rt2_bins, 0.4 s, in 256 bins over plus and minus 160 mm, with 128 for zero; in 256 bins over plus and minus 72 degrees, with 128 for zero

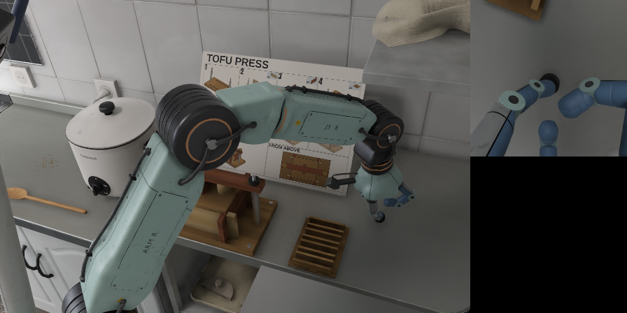R 516 -229 42, 15 -7 -99, 98 15 14, 10, tips 0 0 147, 17 9 108, -16 9 108. Base. Camera -167 -479 774, 56 54 -63, 64 -76 -9

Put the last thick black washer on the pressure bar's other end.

0 129 120 126 130 129 126 238 128 128 128 128 128 128 128 128 128 128 128 128
